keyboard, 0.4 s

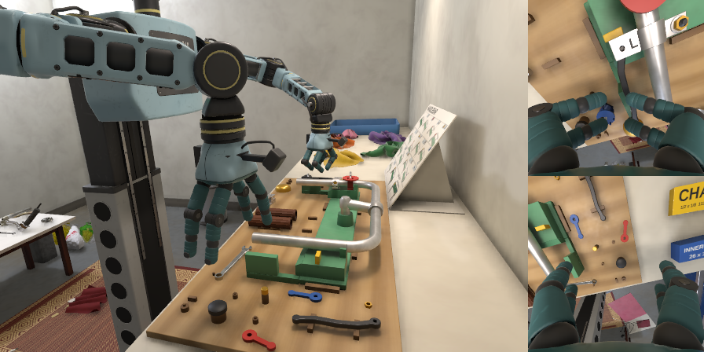R -58 199 437, -1 100 0, -54 0 -84, 112, tips 19 -66 131, 19 66 131, -19 66 131, -19 -66 131. L 165 283 1035, -3 100 3, -66 0 -75, 20, tips 19 18 109, 19 -18 109, -19 -18 109, -19 18 109. Base. Camera 364, -2 26 96, 100 6 0

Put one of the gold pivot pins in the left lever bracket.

L> d13 f6 w25 i2 e32 l1 x1
